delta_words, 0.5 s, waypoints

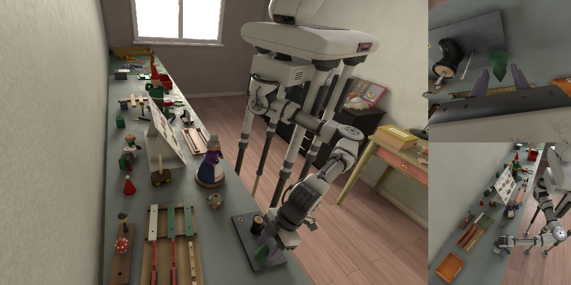R 222 621 368, -25 97 -7, 28 0 -96, 47. Base. Camera 716, 5 55 83, 100 -9 0

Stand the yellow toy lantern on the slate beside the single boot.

R left 33 up 66 away 5 tipaway 0 B500500500
